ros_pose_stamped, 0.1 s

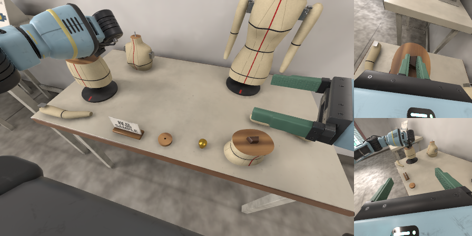R 460 -86 300, 34 91 -24, 93 -36 -3, 110. L 648 551 192, 1 84 -54, 100 -1 0, 18. Base. Head 17 51. Camera 223 22 480, 60 18 -78, 29 -96 0
right_pose: {position: {x: 0.4596, y: -0.0861, z: 0.3003}, orientation: {x: -0.654, y: -0.440, z: -0.502, w: 0.357}}
right_gripper: {position: 0.1100}
left_pose: {position: {x: 0.6476, y: 0.5511, z: 0.1916}, orientation: {x: -0.623, y: -0.618, z: -0.341, w: 0.336}}
left_gripper: {position: 0.0177}
base: {forward: 0.0000, left: 0.0000, turn_left: 0.000}
head: {pan: 0.291, tilt: 0.897}

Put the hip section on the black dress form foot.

right_pose: {position: {x: 0.4593, y: -0.0863, z: 0.3003}, orientation: {x: -0.654, y: -0.440, z: -0.501, w: 0.358}}
left_pose: {position: {x: 0.6467, y: 0.5509, z: 0.1902}, orientation: {x: -0.623, y: -0.618, z: -0.342, w: 0.337}}
left_gripper: {position: 0.0018}
